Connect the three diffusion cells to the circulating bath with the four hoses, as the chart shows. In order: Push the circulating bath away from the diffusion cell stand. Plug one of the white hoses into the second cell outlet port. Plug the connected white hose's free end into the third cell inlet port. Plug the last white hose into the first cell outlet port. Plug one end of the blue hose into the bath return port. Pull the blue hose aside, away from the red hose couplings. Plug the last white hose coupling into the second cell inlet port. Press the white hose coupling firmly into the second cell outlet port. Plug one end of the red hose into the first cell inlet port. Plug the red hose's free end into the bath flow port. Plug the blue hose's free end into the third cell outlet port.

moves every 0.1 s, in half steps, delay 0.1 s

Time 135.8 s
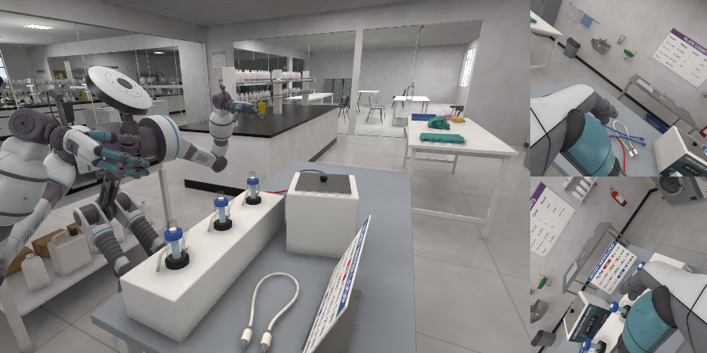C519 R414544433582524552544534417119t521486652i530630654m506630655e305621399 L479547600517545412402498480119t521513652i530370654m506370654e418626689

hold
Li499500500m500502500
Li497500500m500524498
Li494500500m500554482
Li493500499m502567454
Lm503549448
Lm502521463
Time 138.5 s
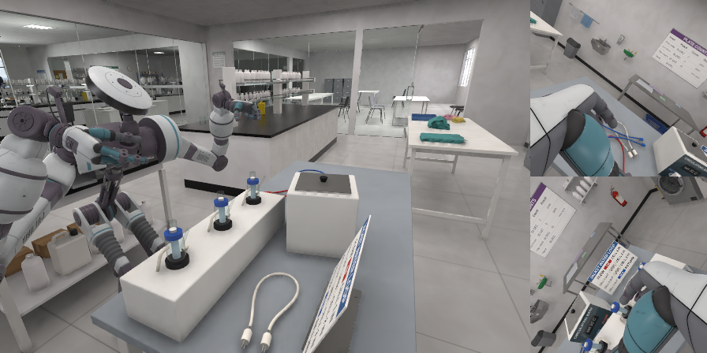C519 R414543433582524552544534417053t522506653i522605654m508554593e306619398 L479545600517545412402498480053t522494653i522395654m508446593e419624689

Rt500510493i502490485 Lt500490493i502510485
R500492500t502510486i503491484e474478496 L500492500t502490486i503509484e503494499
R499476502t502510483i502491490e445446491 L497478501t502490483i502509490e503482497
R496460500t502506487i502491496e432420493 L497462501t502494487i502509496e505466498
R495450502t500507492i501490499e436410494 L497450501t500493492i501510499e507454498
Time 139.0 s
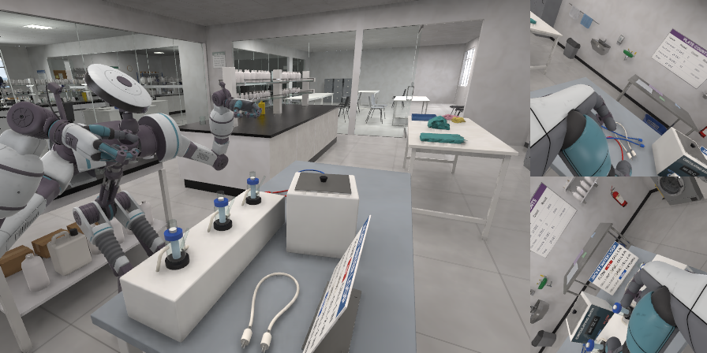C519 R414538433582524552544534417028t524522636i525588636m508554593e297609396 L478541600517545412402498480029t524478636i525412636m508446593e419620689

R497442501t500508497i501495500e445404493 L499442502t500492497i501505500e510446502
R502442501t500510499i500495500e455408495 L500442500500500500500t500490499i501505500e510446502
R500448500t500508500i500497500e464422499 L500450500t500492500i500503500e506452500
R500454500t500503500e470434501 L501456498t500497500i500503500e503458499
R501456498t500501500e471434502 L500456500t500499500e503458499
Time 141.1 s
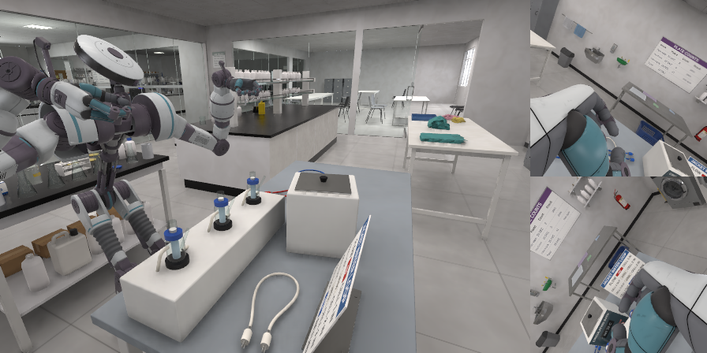C519 R414515433582524552544534416010t524537633i526580635m508554593e277570396 L482516598519546413402506482010t524463633i526420635m508445593e423597688

L531480482506504479500e518496492
L535480482508504475500e516494493
L539478479509504471500e515492495
L544474476510504469500e517492494
L547474473511504466500e518492492
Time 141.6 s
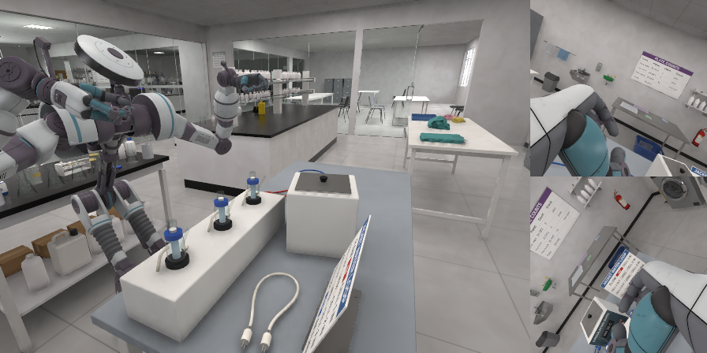C519 R414515433582524552544533416010t524537633i526580635m508554593e277570396 L491511594525548416405527487010t524463633i526420635m508445593e427595686

L550474472513502462500e518490492
L553474469516502459500e520490493
L554472467520500454500e523488492
L556472466522500450500e523488490
L557474464523498447500e521488491
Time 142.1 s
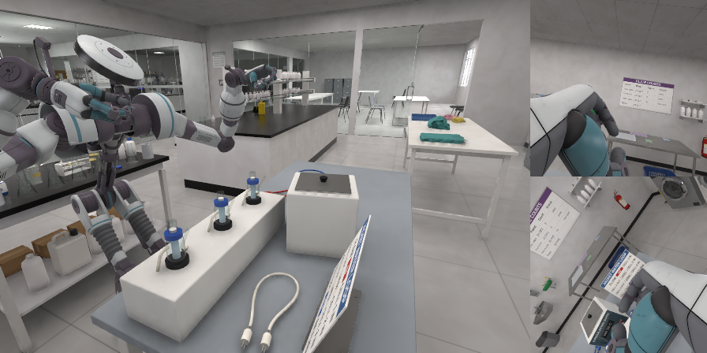C519 R414515433582524552544533416010t524537633i526580635m508554593e277570396 L507503585542549424423564498010t524463633i526420635m508445593e434590685

L558474463526496446500e523486492
L557476460529494443500e523484490
L555478457533494438500e523482490
L554480455536492435500e524482488
L551482453538490431500e524480488
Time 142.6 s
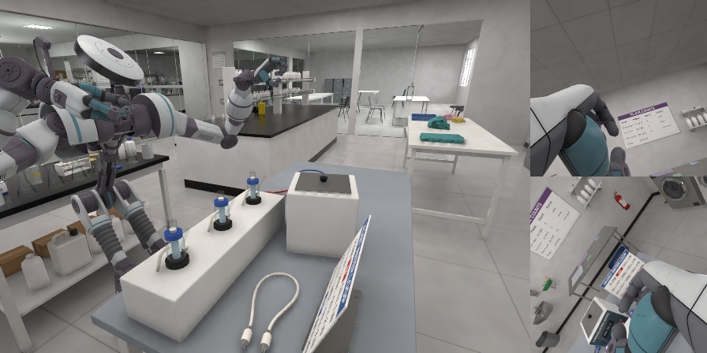C519 R414515433582524552544534416010t524537633i526580635m508554593e277570396 L523497576569539440465592519010t524463633i526420635m508445593e440584683

L547484452541490430500e519480495
L541492450542490426500e521476491
L536494447545488423500e521478491
L530502445547486420500e517480494
L526504446548486416500e518478492
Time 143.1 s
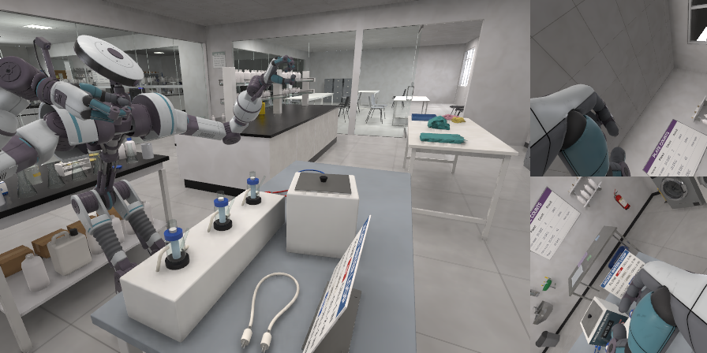C519 R414515433582524552544533416010t524537633i526580635m508554593e277570396 L534493563591505458521581555010t524463633i526420635m508445593e445577681

L521510446547484413500e520482488
L520512450545482412500
L517514451541482417500
L514510454537482422500
L511508451533484427500
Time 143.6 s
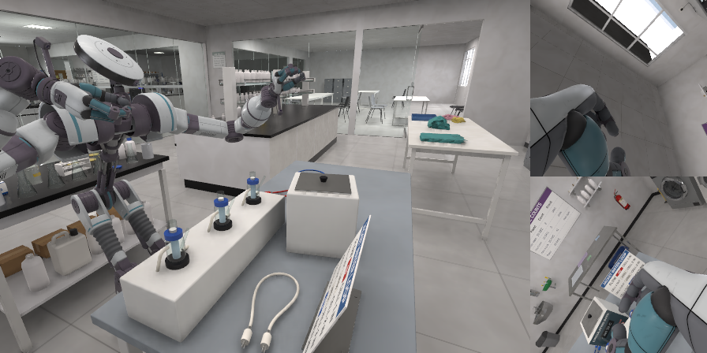C519 R414515433582524552544533416010t524537633i526580635m508554593e277570396 L538493552582456464550528582010t524463633i526420635m508445593e450575677

L508508447529484432500
L503510443528484434500e532500461
L499512437528486436500e532496463
L497514432529488436500e536490458
L494520427530488434500
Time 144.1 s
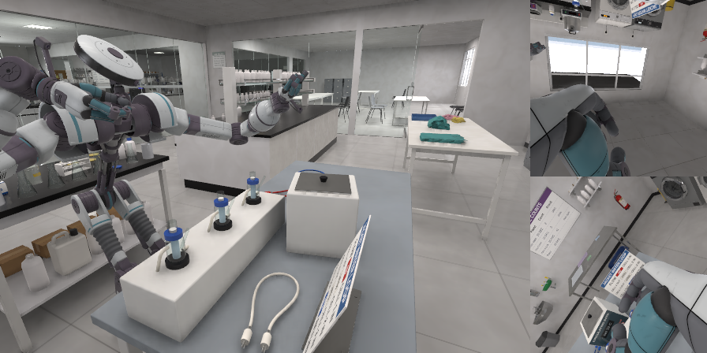C519 R414515433582524552544533416010t524537633i526580635m508554593e277570396 L538494536549424458539476589010t524463633i526420635m508445593e458577667

L490522421530490434500
L487530418532492435500
L487534418532494435500
L487538418532494435500e532474457
L487542418534496436500
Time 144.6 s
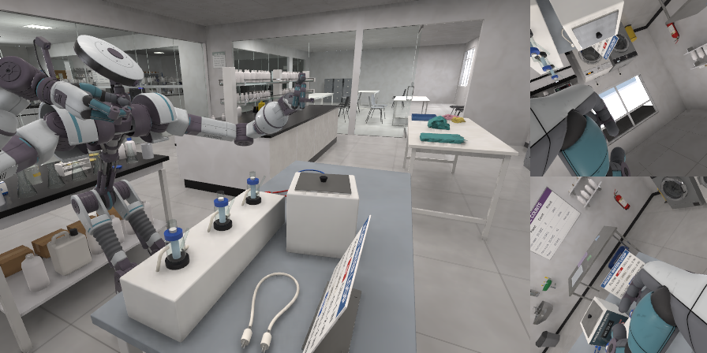C519 R414515433582524552544534416010t524537633i526580635m508554593e277570396 L533503512500423436500436577010t524463633i526420635m508445593e469575651

L486546421536498437500
L489552425535500439500
L494552429535502439500e527466459
L498552435534502440500e526460461
L501552442535502443500e523460464
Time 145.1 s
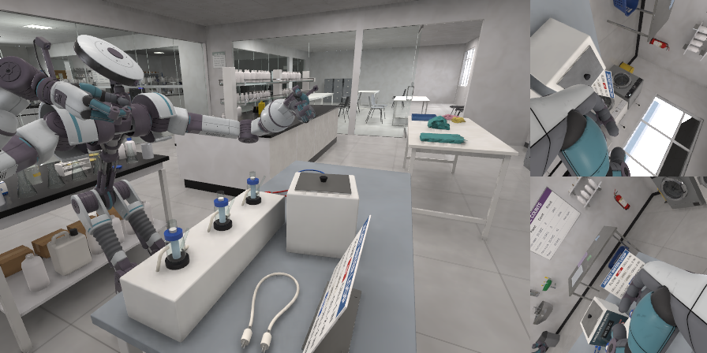C519 R414515432582524552544534416010t524537633i526580635m508554593e277570396 L529516494466453419464427558010t524463633i526420635m508445593e476569641

L503554448537504444500e522460461
L507552455536506446500e521456463
L513550462536506447500e518458464
L518548471534506451500e515462467
L520542476534506453500e516458465
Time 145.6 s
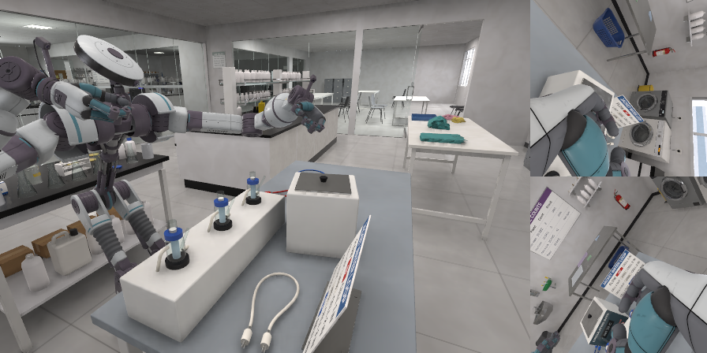C519 R414515432582524552544534416010t524537633i526580635m508554593e277570396 L531534481449506414429440538010t524463633i526420635m508445593e482557629

L522540483535506456500e512460470
L526534489533504459500e511460472
L526530493532504463500e508464475
L529528498531506465500e508464475
L529520503528506466500e506464479
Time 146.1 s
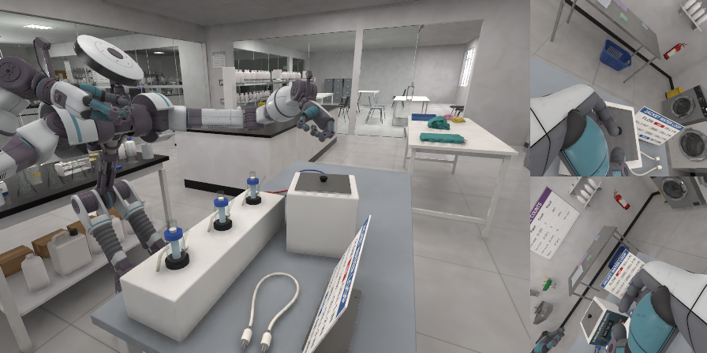C519 R414515432582524552544533416010t524537633i526580635m508554593e277570396 L538544479454547425413460528010t524463633i526420635m508445593e485548622

L528518505527504470500
L526510506524502473500
L525510508522502476500
L522506509521502480500
L520504508517502483500
